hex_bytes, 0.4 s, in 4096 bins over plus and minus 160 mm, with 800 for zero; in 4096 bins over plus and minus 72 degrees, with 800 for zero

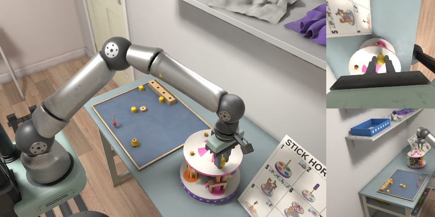R 163 729 561, 0 100 0, -83 0 -56, 24. Camera 1708, -2 67 75, 100 3 0

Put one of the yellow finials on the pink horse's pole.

7E780B881800800800FF4
